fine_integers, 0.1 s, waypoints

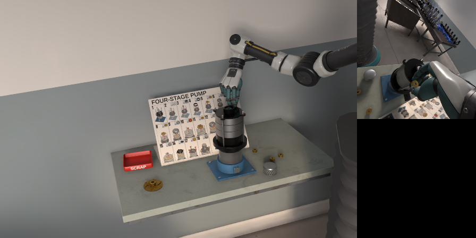R 501 -438 280, 0 1 -100, 22 97 1, 13, tips 16 33 124, 23 61 124, 6 61 125, -10 43 56, -22 42 51. Base. Camera 259 943 880, 30 -85 -43, -95 -29 -9
50116,-43770,27987,3536,31182,91,1307,1615,3290,12372,2297,6131,12444,569,6064,12453,-991,4319,5562,-2171,4175,5076,0,0,0

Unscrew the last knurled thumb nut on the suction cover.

50231,-43747,28007,6894,30645,-63,2114,1651,2836,12383,2310,6643,12426,568,6573,12441,-1023,4265,5573,-2099,4080,5173,-1,56,-5
